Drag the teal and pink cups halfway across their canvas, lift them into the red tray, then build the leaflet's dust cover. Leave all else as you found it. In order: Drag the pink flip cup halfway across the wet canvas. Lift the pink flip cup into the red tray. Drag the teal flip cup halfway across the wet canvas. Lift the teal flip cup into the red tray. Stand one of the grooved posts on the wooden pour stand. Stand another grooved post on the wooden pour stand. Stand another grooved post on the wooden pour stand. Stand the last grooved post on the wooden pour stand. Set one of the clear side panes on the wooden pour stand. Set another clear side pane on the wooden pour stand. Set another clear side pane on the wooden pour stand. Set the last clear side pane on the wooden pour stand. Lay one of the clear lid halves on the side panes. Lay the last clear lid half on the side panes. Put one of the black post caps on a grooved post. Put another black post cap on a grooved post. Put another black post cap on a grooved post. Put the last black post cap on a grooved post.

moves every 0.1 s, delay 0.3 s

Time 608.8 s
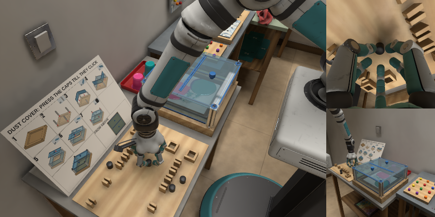C547 R488687360501600500547499588038t500473646i526492646m516522646r484522647l474492646e542537362

hold
hold
R501498501
hold
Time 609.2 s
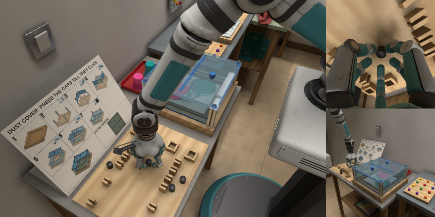C547 R488687360500600500547499588038t500473646i526492646m516522646r484522647l474492646e542537362

R501498501
hold
hold
hold
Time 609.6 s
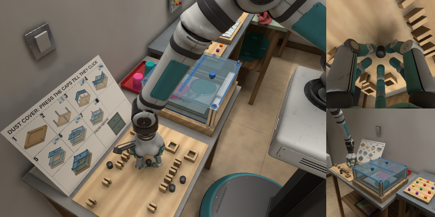C547 R488687360500600500547500588038t500473646i526492646m516522646r484522647l474492646e542537362

R501504500t500503500i497500500m498498500r502497500l503501500
R501509500t500504500i496501500m497497500r503495500l504501500
R501511501t500504500i496501500m497497500l504501500
R501510501t500504500i496501500m497496500r503495499l504501500
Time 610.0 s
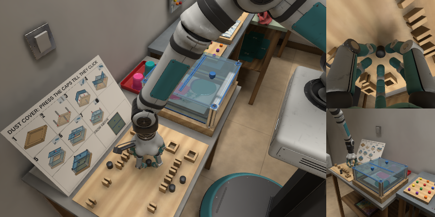C547 R488687360500600500547500588037t500474646i526492646m516521646r484522647l475492646e542538362

R501506501t500504500i496501500m498496500r504495499l504502500
R501501500t500504500i496501500m497496500r503496500l504502500
Rt500504500i495502500m497496500r503496500l505502500
Rt500505500i495502500m497496500r503496500l505501500
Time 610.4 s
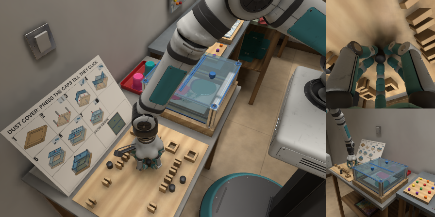C547 R488692360501600500547499588025t500479646i521493647m512517647r488516646l480493647e540541362

Rt500499500i495502500m497496500r500499500l505501500
Rt500503499i496501498m498497498r503496498l504501498
Rt500509495i489503493m493491493r508489493l511504493
Rt500515492i482506488m489485488r512484488l518506488
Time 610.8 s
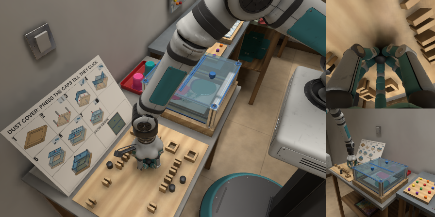C547 R488691360500600500547500588019t500482647i517495647m510514647r490514648l483495648e540541362

Rt500515491i480507487m488483487r513482486l521507486
Rt500510494i487505492m492489492r508487491l515504491
Rt500510495m493490493l514504492
hold
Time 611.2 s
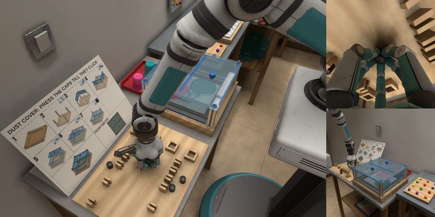C547 R488692360500600500547499588015t500483646i515495646m509512646r492513646l485495646e540541362

hold
R501495500
R501491501
R501483505
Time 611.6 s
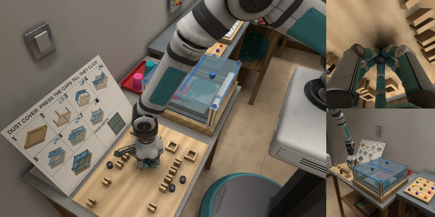C547 R488692360500600500547499588016t500483646i515495646m509512646r492513646l484495646e540541362

R501475510
R500468519i487505493r507487492
R499465528
R498464538
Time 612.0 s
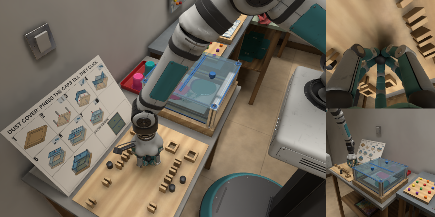C547 R488685362500600500547500588016t500483646i515495646m509512646r492513646l484495646e543536364

R498466544
R498468547
R498471548t500512493i485505491m491488492r508485490l516505490
R497473550t500510495i487505493m493490494r506486492l514504492
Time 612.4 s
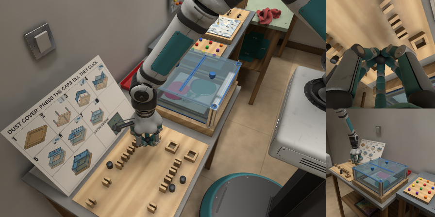C547 R487669380500600500547500588016t500483646i515495646m509512646r491513646l484495646e550528371

R497475551
R497475551
R498476551t500511494i486505492m492489493r507486491l515505491
R498479552
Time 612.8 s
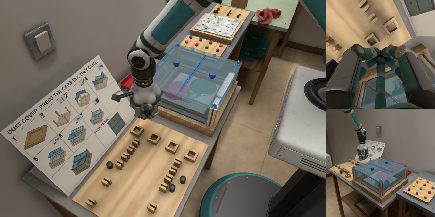C547 R485658401500600500547500588016t500483646i515495646m509512646r491512646l485495646e555524381

R497483552
R498487549
R498491542
R499494530
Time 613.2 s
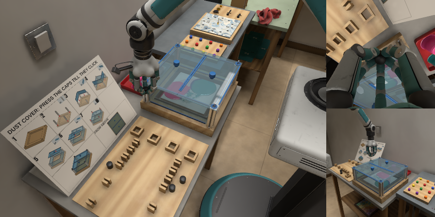C547 R483650423500600500547500588016t500483646i515495646m509512646r491512646l485495646e557524390

R500497519
R501497509
hold
R501499500
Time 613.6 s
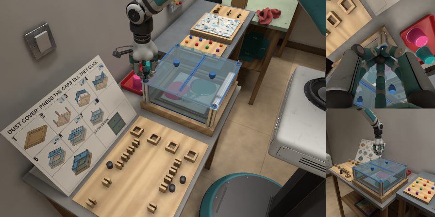C547 R483648434500600500547500588016t500483646i515495646m509512646r491512646l485495646e557527396

hold
hold
R501501500
R501503500
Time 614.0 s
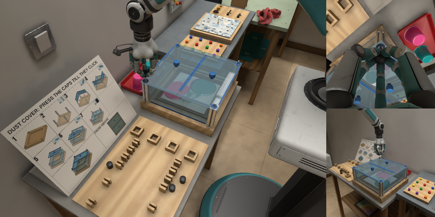C547 R483648435500600500547500588016t500483646i515495646m509512646r491512646l485495646e557527396

R501504501
R501504501
R501505501
R501505500
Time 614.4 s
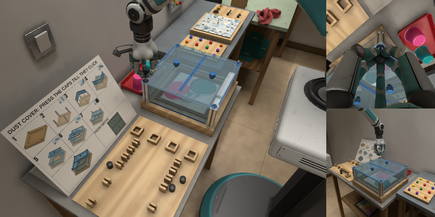C547 R482649435501600500547500588016t500483646i515495646m509512646r491512646l485495646e557528396

R501504500
R502504500
R502504500t500512493m494489493r506486491
R501505501
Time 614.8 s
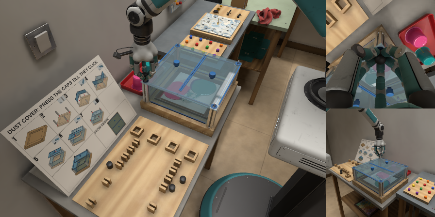C547 R482652435501600500547500588016t500483646i515495646m509512646r491512646l485495646e556529397

R501505501
R502505500
R502504500
R501504500
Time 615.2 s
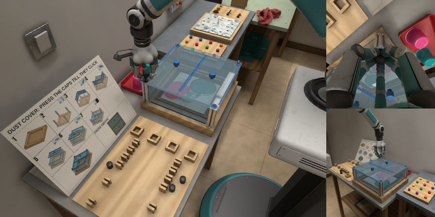C547 R482654435501600500547500588016t500483646i515495646m509512646r491512646l485495646e555530397

R501506500t500513493i484505491m492487492r508484491l517505490
R501508500t500514492i483505489m491486490r509482489l519506488
R502510500t500515492i482506489m491485490r510481488l520506488
R502512500t500514492i482506488m489484488r513483487
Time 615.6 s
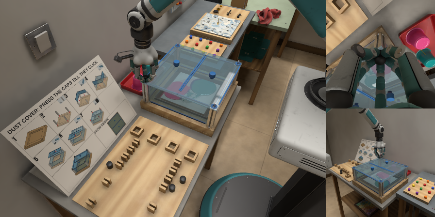C547 R482655435500600500547500588015t500483646i515495646m508512646r491512646l485495646e555531397

R502513500
R502515500
R502517500
R500500501500500500500
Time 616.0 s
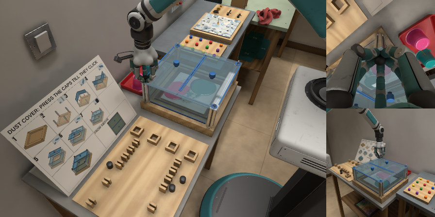C547 R482656435500600501547500588015t500484646i514495645m508512645r491513645l485495646e554531397

R500500501
hold
hold
hold
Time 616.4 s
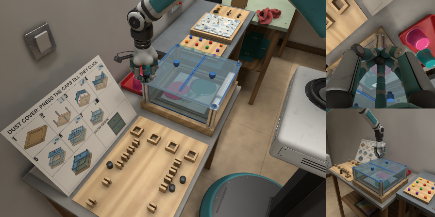C547 R482655435500600500547500588015t500484646i514495645m508512645r492513646l484495646e554531397

hold
Rt500513493i483506489m490485489r511483488l519506488
R501501500t500506497i492503495m495493495r506492495l510503495
Rt500499500i499500500m500499500r501500500l501500500
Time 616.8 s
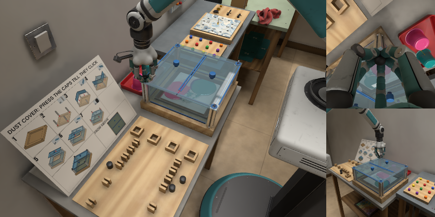C547 R482655435500600500547500588015t500484646i514495645m508512645r492513646l484495646e554531397

R501500500i501500500m500501500r500501500l499500500
R501499500
R501493500t500500499i501500499m500500499r500500499l500500499
R501485499t500499499m501501499r499500499l499499499
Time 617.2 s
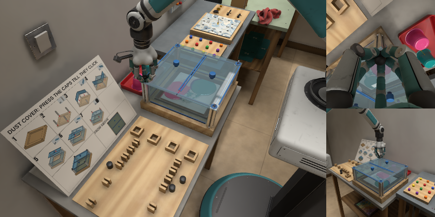C547 R482655435500600500547500588018t500482646i515494646m509513646r491514646l483495647e554531397

R499478496500499500500t500496499i503499499m502502499r498502499l498499499
R498477490500498500500t500497500i503499500m502502500l498499499
R494486480500495500500t500498501i503499501m503503501r498503500l497499500
R491498471500493500500t500499501i503499502r498502501l498499501
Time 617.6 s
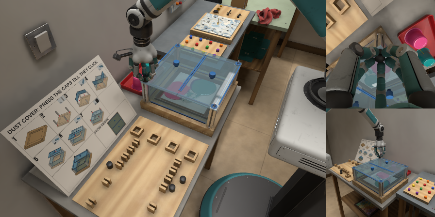C547 R481649434500600500546500589022t500479645i517494644m510515645r489516645l481494646e556529396

R487510463500491500500t500499501m502502501
R485518457500490500500i502500501
R484523454499490500500m501501501
R485523455499490500500r499500500
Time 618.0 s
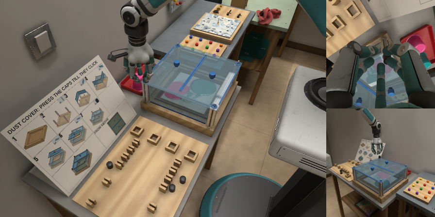C547 R476650420500600501536499593028t500478646i520493646m512518646r488518646l478493646e555527391

R485523456500489501500
R484522455500489501500
R484523454499489500500
R484523455499490500500
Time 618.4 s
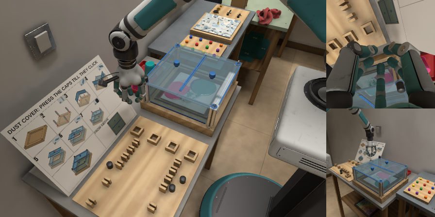C547 R470659403500600501523499597029t500477646i521493646m513518647r487518646l478493647e548533383

R485523455500490501500
R485522455500489501500
R484522455499489500500
R484522456499490500500
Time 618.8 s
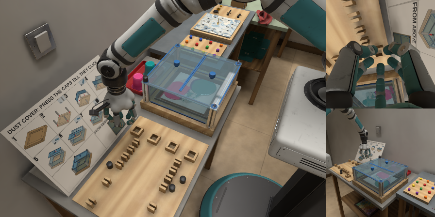C547 R463669384500600501508499600029t500477646i521493646m513518647r487518646l478493647e541541374

R486520460500491501500
R489516466500492501500
R492511476499494501500
R496506485499496501500
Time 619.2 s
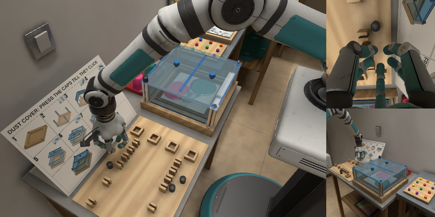C547 R456679365501600501493499600029t500477646i521493646m513518647r487518646l478493647e535551365

R499502493
hold
R501499501
hold
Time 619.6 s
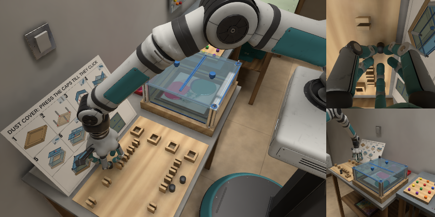C547 R453683357500600500486500599029t500477646i521493646m513518647r487518646l478493647e533556361

hold
hold
Rt500498500i502499500m501501500r499502500l496499499
Rl493497502
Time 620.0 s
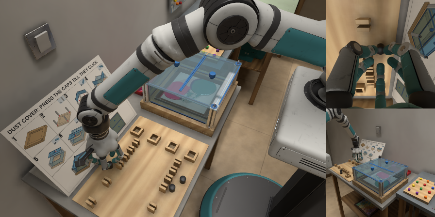C547 R453683357500600500486500599029t500477646i521493646m513518647r487518646l478493647e533556361

Rl492497503
Rl491497503
Rl493498501
Rl494498501
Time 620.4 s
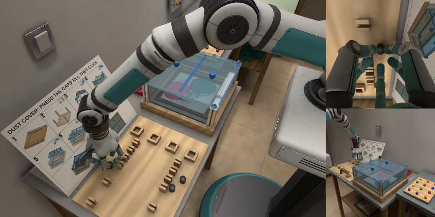C547 R453683357500600500486500599032t500476646i523492646m514519647r486520646l473491648e533556361

Rl494498501
Rl493498501
Rl494498500
Rl494498500
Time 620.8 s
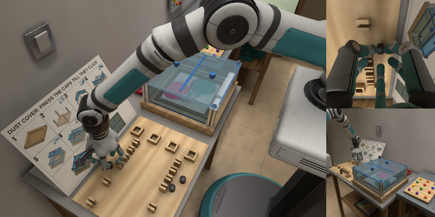C547 R453683357500600500486500599033t500476646i523492646m514519647r486520646l465488650e533556361

Rl494498500
Rl494498500
Rl494498500
Rl494498500
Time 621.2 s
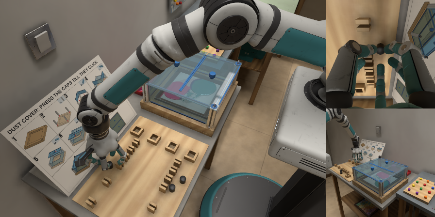C547 R453683357500600500486500599033t500475646i523492646m514519647r486520646l456486650e533556361

Rl494498499
Rl494498499
Rl494498499
Rl493498499
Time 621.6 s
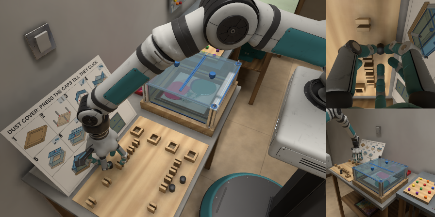C547 R453683357500600500486500599033t500475646i523492646m514519647r486520646l450484650e533556361

R501501500l493498499
R501504500l493498499
R501508501l493498499
R502510501l493498499
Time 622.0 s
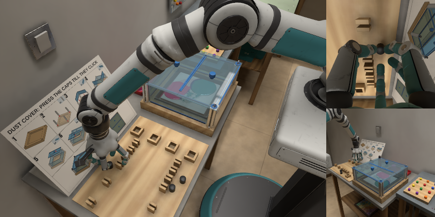C547 R453683357500600500486500599033t500475646i523492646m514519647r486520646l443481649e533556361

R502510501500500499500l493498498
R501508500l495498499
R501508500
R501508500
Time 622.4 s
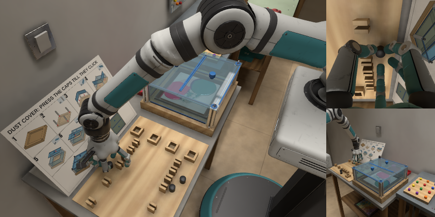C547 R453688357501600500486500599033t500475646i523492646m514519647r486520646l434479647e532559361

R501506501
R502504501
hold
hold
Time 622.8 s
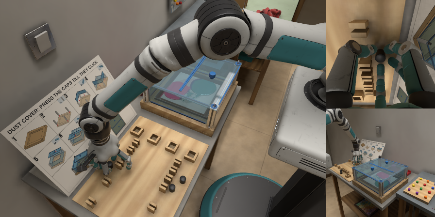C547 R453691357501600500486500599033t500475646i523492646m514519647r486520646l432478647e531562361

hold
R501499500t500505501i496501500m498497500r502497500
hold
Rt500506500i496501500m498497500r502497500
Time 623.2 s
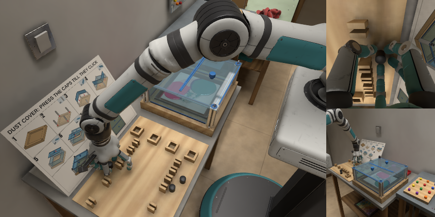C547 R453692358501600500486500599033t500475646i523492646m514519647r486520646l432478647e531562361

Rt500505499i496502500m498497500r502497500
Ri496502500m498497500r502497500
Rm498497500r502497500
Rm498497500r502497500
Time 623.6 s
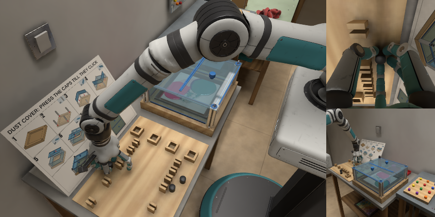C547 R453692357501600500486500599023t500482647i519494647m512516647r488517646l432478647e531563361

Rt500502500m497496499r502497500
Ri497501500m497495499r503497500
Rt500503500m496495498
Rt500504499i495501499m496495497r504496499
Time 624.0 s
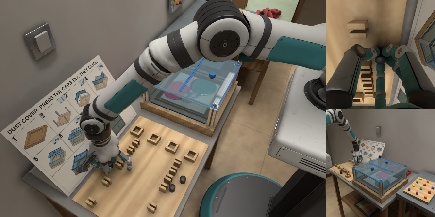C547 R453692357501600500486500599019t500483647i517495647m510514648r489515647l432478647e531563361

Rt500505497i495502498m498497498r505495497
R501498500t500505496i496502497m499498498r505496497
R501491500
R501483500
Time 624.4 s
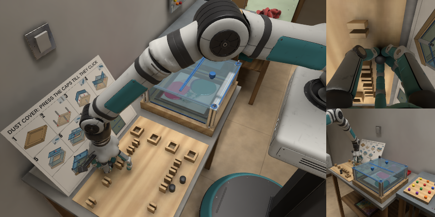C547 R453692357501600500486500599018t500483648i515495648m510513648r489514648l432478647e531562361

R501479501
R502480501
R502487501
R501494500
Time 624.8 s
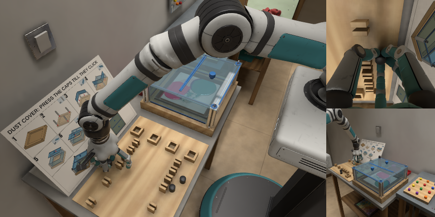C547 R453685357500600500486500599018t500484646i515495646m510514647r490515648l432478647e532559361

hold
hold
R501496500t500498501i501500500m499499499r502497498l501500500
R502492501l504501500
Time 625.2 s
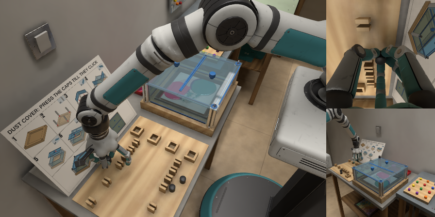C547 R453683357501600500486500599018t500484646i515495646m510514647r490515648l432478647e533556361

R502484502
R503478504l504502500
R506472511l504502500
R510471519r501498499l504502500
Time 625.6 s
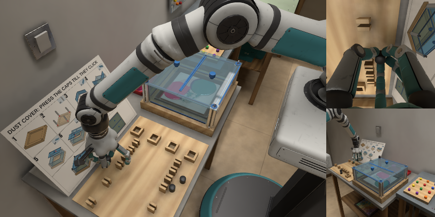C547 R453680358501600500486500599019t500482647i517494647m510514647r490514648l435479647e533554362

R514472528l505501500
R517474534l505501500
R518476539l505501500
R519476540l505502500
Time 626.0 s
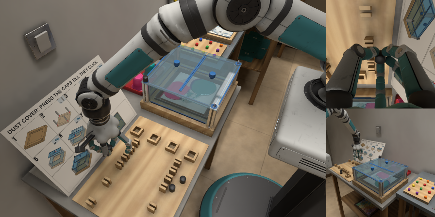C547 R456669365500600500486500599019t500482647i517494647m510514647r489514648l439481647e538544365

R519477540l505502500
R519477540l505502500
R520480541l505501500
R520482541l505501500
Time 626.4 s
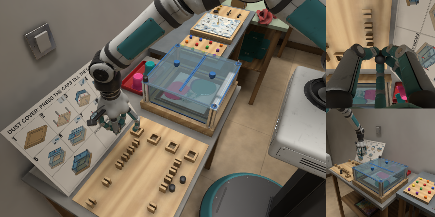C547 R464659382500600500486500599019t500482647i517494647m510514647r489514648l445482647e545534373

R520486542l505502500
R521489543l505502500
R521491544l505502500
R521491544l505502500
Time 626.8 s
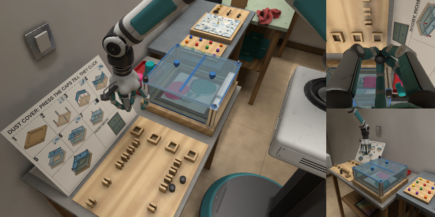C547 R473651402500600500486500599019t500482647i517494647m510514647r489514648l452484647e551528381

R521491544l505502500
R522491544l505502500
R522491545l505501500
R521491545l505501500
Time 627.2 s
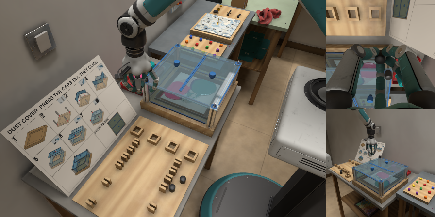C547 R480648418500600500486501599019t500482647i517494647m510514647r489514648l457486647e557525389

R521492544l505501500
R521492544l505502500
R522492544l505502500
R521492544l505502500
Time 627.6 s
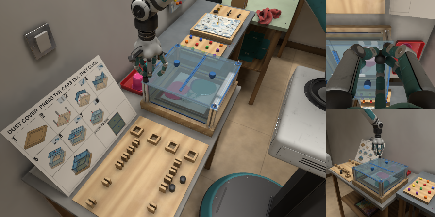C547 R490645439500600499486501599019t500482647i517494647m510514647r489514648l463488647e562523396

R521492544l505502500
R521494544l505502500
R521497544l505502500
R521501543l505501500
